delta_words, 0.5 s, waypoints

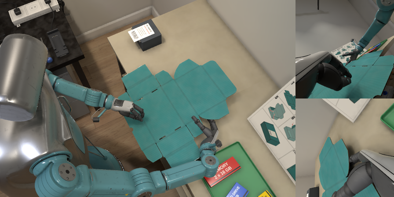R 166 1142 496, -42 -9 91, 65 67 36, 96, tips 15 -12 123, 21 106 124, 4 107 126. L -101 1172 511, 63 73 -26, -74 67 7, 0, tips 14 -41 123, 22 -51 125, 4 -50 124. Base. Camera 1209, -5 89 46, 100 6 0

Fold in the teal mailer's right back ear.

R right 1 up 1 tipaway 1t500500500i500500500m499500500 L right 69 down 6 away 5 ccw 1 tipright 2t500499500i500502499m501501500 B500500500
